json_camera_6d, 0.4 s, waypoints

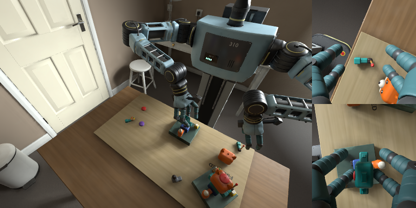R 145 70 639, 32 86 40, -70 50 -51, 46, tips 19 -31 131, 19 31 131, -19 20 130, -19 -21 130. L 414 153 625, 34 72 61, -23 69 -69, 64, tips 19 40 131, 19 -40 131, -19 -40 131, -19 40 131. Base. Camera 650, 1 -70 -71
{"right": {"position": [0.145, 0.070, 0.639], "rotation": [0.635, 0.115, -0.764, -0.702, 0.498, -0.509], "gripper": 0.046, "thumb": [0.019, -0.031, 0.131], "index": [0.019, 0.031, 0.131], "middle": [-0.019, 0.020, 0.130], "ring": [-0.019, -0.021, 0.130]}, "left": {"position": [0.414, 0.153, 0.625], "rotation": [0.911, -0.096, -0.401, -0.229, 0.690, -0.687], "gripper": 0.064, "thumb": [0.019, 0.040, 0.131], "index": [0.019, -0.040, 0.131], "middle": [-0.019, -0.040, 0.131], "ring": [-0.019, 0.040, 0.131]}, "base": [0.000, 0.000, 0.000]}

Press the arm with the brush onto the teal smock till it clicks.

{"right": {"position": [0.155, 0.084, 0.666], "rotation": [0.714, 0.044, -0.699, -0.593, 0.570, -0.570], "gripper": 0.047, "thumb": [0.019, -0.032, 0.131], "index": [0.019, 0.032, 0.131], "middle": [-0.019, 0.005, 0.124], "ring": [-0.019, -0.005, 0.124]}, "left": {"position": [0.414, 0.153, 0.625], "rotation": [0.911, -0.096, -0.401, -0.229, 0.690, -0.687], "gripper": 0.064, "thumb": [0.019, 0.040, 0.131], "index": [0.019, -0.041, 0.131], "middle": [-0.019, -0.041, 0.131], "ring": [-0.019, 0.040, 0.131]}, "base": [0.000, 0.000, 0.000]}
